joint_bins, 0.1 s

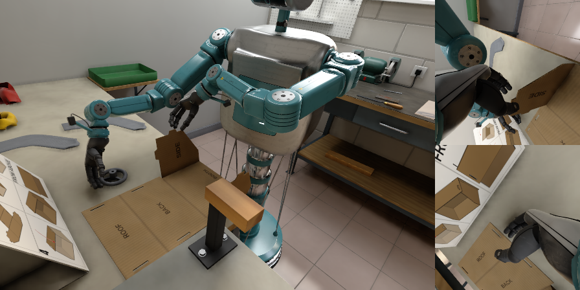R joints 53 14 -3 47 43 -76 89, 661 -223 69, 32 89 -34, 17 -40 -90, 44, tips 15 17 124, 21 76 125, 4 76 125. L joints 82 -7 -93 105 37 -73 0, 368 -175 170, 66 6 -75, 16 96 22, 34, tips 15 -22 124, 21 -71 125, 4 -72 125. Torso joints 337. Base. Camera 942 394 588, -71 -48 -52, -61 79 9

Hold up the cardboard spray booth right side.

128 128 128 128 128 128 128 117 128 128 128 128 128 128 128 128 128 128 128 128 128 128 128 128 91 128 128 128 128 128 128 128 128 128 128 128 128 128
